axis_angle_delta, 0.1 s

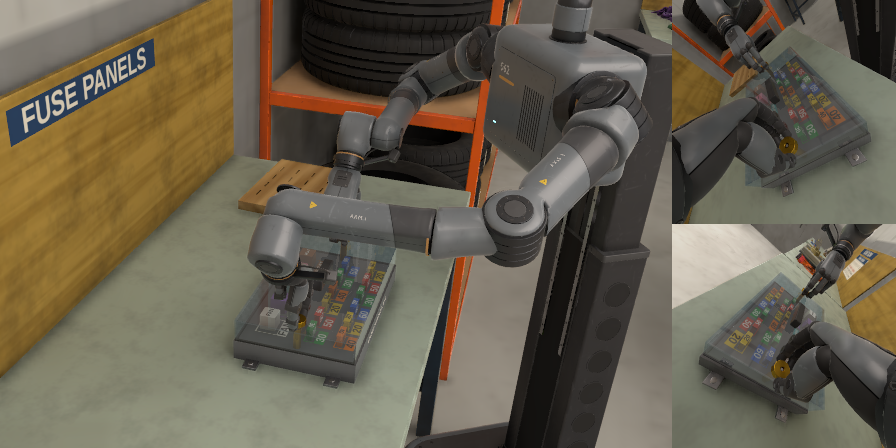R 419 -123 100, 0 0 -100, 57 82 0, 21, tips 14 29 123, 25 68 125, 6 65 123, -13 41 57. L 592 156 102, 1 0 -100, 45 89 1, 21, tips 16 -28 123, 25 -68 125, 6 -63 124, -13 -42 57. Base. Camera 883 1237 872, -28 -84 -46, -96 28 5

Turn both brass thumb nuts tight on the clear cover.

right position: -0.1 0.1 0.0; rotation: -0.01 -0.02 -1.00 26.5; gripper: 0.6; thumb: 0.5 1.0 -0.2; index: -0.1 -0.8 -0.2; middle: 0.0 -0.3 -0.1; ring: 0.0 0.1 -0.1
left position: -0.2 0.3 0.0; rotation: 0.01 0.03 -1.00 17.0; gripper: 0.7; thumb: -0.2 -0.1 0.0; index: 0.0 0.2 -0.1; middle: 0.0 0.0 -0.1; ring: 0.0 0.1 0.1
base: 0.0 0.0 0.0
